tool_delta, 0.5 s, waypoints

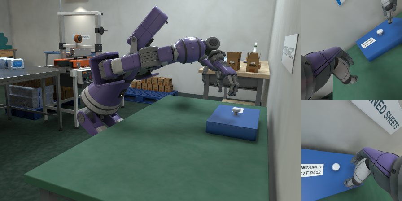R 351 222 1117, 1 100 -2, 52 -2 -85, 60, tips 15 9 125, 21 84 126, 4 85 126, -12 85 122. L 340 235 1390, 0 100 0, -91 0 41, 40, tips 15 -19 124, 21 -75 125, 4 -74 125, -12 -75 122. Base. Camera 386, 1 24 97, 100 -3 0

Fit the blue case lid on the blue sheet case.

R427456481501500500499t500501500i500500500m500500500r500500500 L500500500500500500499t500500500m500500500 B500500500
